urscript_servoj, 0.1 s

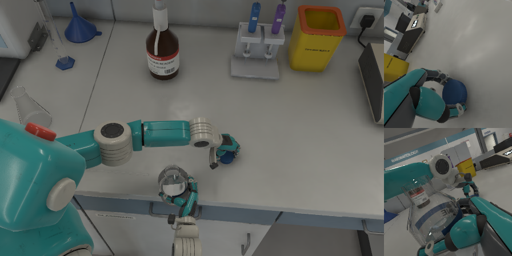R joints 20 53 -41 123 -123 6 -107, 327 -32 969, 3 99 -13, 100 -2 9, 63, tips 13 -12 80, 13 64 83, 3 63 83, -8 62 80, -19 60 72. L joints 84 -7 -80 27 65 -50 17, 503 -36 911, 0 0 -100, -93 37 0, 34, tips 10 -9 82, 16 -53 82, 4 -54 82, -7 -26 42, -14 -26 38. Torso joints 355. Camera 122 -313 1720, 38 42 -83, 76 -65 2
servoj([0.3509, 0.9198, -0.7153, 2.1480, -2.1400, 0.1076, -1.8740]) # right
rq_move(0) # right
set_thumb([0.013, -0.012, 0.080]) # right
set_index([0.013, 0.064, 0.083]) # right
set_middle([0.003, 0.063, 0.083]) # right
set_ring([-0.008, 0.062, 0.080]) # right
set_little([-0.019, 0.060, 0.072]) # right
servoj([1.4730, -0.1309, -1.3985, 0.4791, 1.1390, -0.8720, 0.2949]) # left
rq_move(118) # left
set_thumb([0.010, -0.009, 0.082]) # left
set_index([0.016, -0.053, 0.082]) # left
set_middle([0.004, -0.054, 0.082]) # left
set_ring([-0.007, -0.026, 0.042]) # left
set_little([-0.014, -0.026, 0.038]) # left
set_torso([0.355])

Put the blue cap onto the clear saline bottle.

servoj([0.3501, 0.9192, -0.7135, 2.1490, -2.1405, 0.1094, -1.8733]) # right
rq_move(54) # right
set_thumb([0.014, 0.024, 0.083]) # right
set_index([0.013, 0.046, 0.083]) # right
set_middle([0.003, 0.048, 0.081]) # right
set_ring([-0.008, 0.059, 0.081]) # right
set_little([-0.018, 0.059, 0.072]) # right
servoj([1.5089, -0.0642, -1.4074, 0.6302, 1.1087, -0.9464, 0.4024]) # left
rq_move(180) # left
set_thumb([0.012, -0.037, 0.073]) # left
set_index([0.015, -0.036, 0.079]) # left
set_middle([0.004, -0.037, 0.077]) # left
set_ring([-0.007, -0.026, 0.040]) # left
set_little([-0.014, -0.026, 0.036]) # left
